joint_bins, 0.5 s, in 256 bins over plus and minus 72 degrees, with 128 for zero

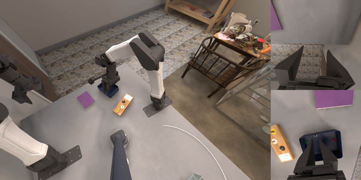R joints 30 16 109 53 75 99, 315 -54 41, -10 25 -96, 93 36 0, 19. L joints 0 27 74 81 89 -1, 398 296 110, -4 -2 -100, 2 100 -2, 75. Camera -101 -35 631, 46 -27 -85, -51 -86 0

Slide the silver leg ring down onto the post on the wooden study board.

129 130 130 124 128 129 64 128 128 128 128 128 128 255
